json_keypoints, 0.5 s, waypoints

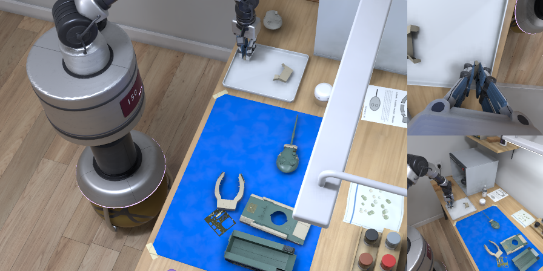R 441 329 27, 0 0 -100, -99 13 0, 11. Camera 913 -1026 1657, -25 50 -83, 94 34 -8
{"arm": {"points": [440.6, 328.8, 147.4, 456.3, 327.0, 27.5, 425.4, 331.2, 27.4]}}

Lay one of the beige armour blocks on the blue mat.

{"arm": {"points": [441.7, 320.5, 183.0, 456.1, 318.7, 63.0, 427.7, 322.5, 63.0]}}
